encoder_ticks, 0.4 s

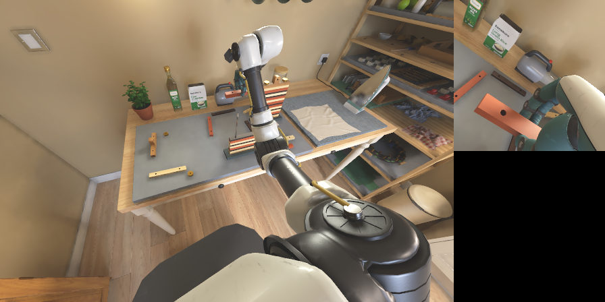R joints 53 24 97 18 -109 8, 571 -381 335, 1 0 -100, 98 -18 1, 17, tips 15 31 124, 24 63 125, 6 63 125, -10 43 56, -22 42 51. Torso joints 340. Base. Head -29 49. Camera 82 -42 666, 55 -31 -78, -48 -88 2
2646,2316,3147,2247,804,2143,17,15,31,124,24,63,125,6,63,125,-10,43,56,-22,42,51,340,0,0,2048,1723,2602

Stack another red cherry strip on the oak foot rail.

2654,2310,3113,2240,822,2133,2,17,49,117,22,53,122,6,53,121,-10,43,56,-21,42,51,340,-67,17,2047,1724,2602
